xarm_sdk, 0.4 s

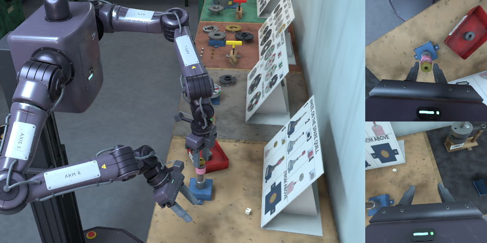R 479 -290 157, 65 -10 -75, -15 -99 0, 60. L 486 -58 148, 0 0 -100, 51 86 0, 37. Base. Camera 587 -1157 1082, -12 81 -57, 99 13 -1
right.set_servo_cartesian([478.5, -290.0, 156.6, -180.0, -41.1, -8.4])
right.set_gripper_position(466)
left.set_servo_cartesian([485.7, -58.2, 148.4, -179.9, -0.2, 149.2])
left.set_gripper_position(284)
base.move(0.0, 0.0, 0.0)

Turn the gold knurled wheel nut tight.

right.set_servo_cartesian([478.7, -290.0, 156.8, -180.0, -41.1, -8.4])
left.set_servo_cartesian([486.2, -57.8, 148.1, -179.9, -0.3, 177.0])
base.move(0.0, -0.1, 0.0)
